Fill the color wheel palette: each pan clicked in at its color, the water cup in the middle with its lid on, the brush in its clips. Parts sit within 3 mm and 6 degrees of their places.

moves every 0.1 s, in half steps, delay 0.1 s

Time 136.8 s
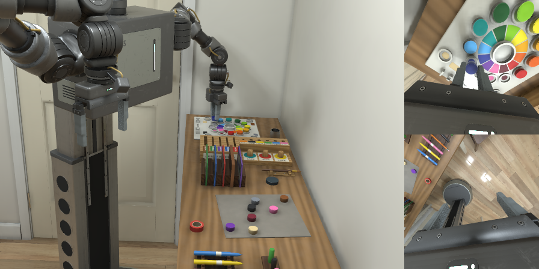C523 R453608497500600500441500420110e395531478 L528697765500600500550500413026e484584757

L502520501
L502520501
L500520500
L498518499
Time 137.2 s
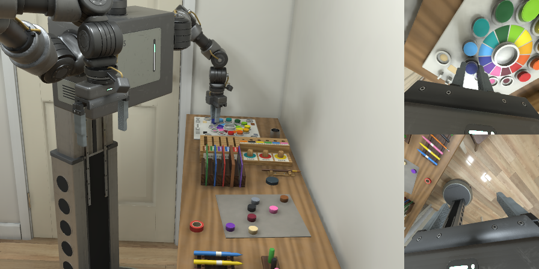C523 R453608497500600500441500420110e395531478 L528700766500600500550500413026e486587757

L500518500
L500524500
L500528500
L500526500
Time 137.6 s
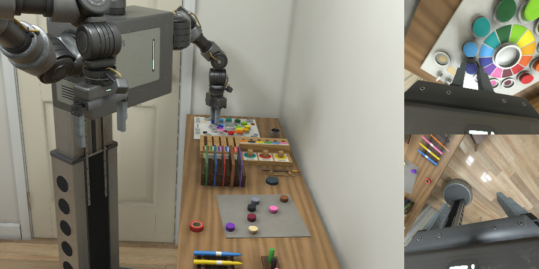C523 R452608496500600500441500420110e395531478 L528702765501600501550500413026e486588757

L500516500
L500504500
L500502500
hold
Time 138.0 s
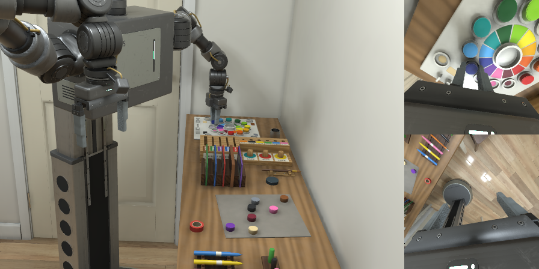C523 R453608497500600500441500420110e395531478 L528702766500600500550500413026e486588757

hold
hold
L500500500
L500498500
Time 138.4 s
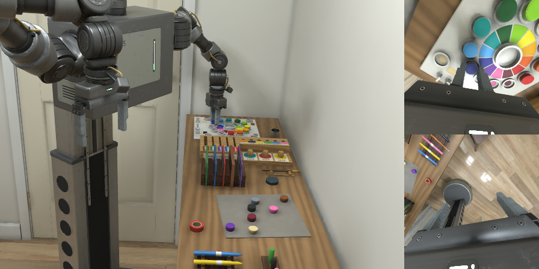C523 R453608497500600500441500420110e395531478 L528702766500600500550500413026e486588757

L500496500
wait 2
L500500500
L500502500500500500514
hold
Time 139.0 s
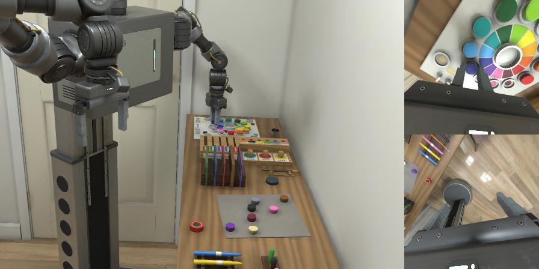C523 R453608497500600500441500420110e395531478 L528702766500600500550500413026e486588757

hold
hold
L500498500
L498486499
